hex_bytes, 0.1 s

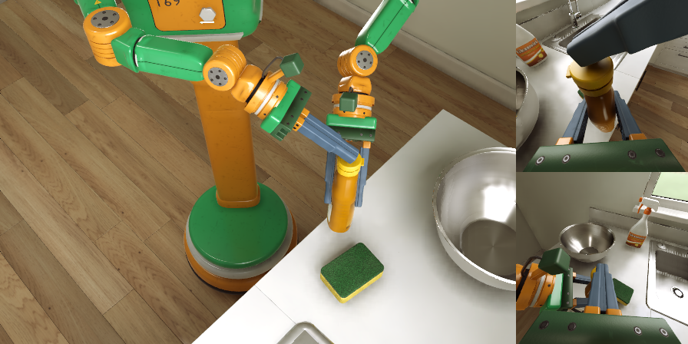R 100 640 489, 80 47 -38, -42 0 -91, 0. L 97 748 477, -13 59 -79, -98 1 17, 39. Camera 867, -5 81 58, 100 6 0

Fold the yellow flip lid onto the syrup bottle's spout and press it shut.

8017FC7FB800800800FF58008027FA800800800942
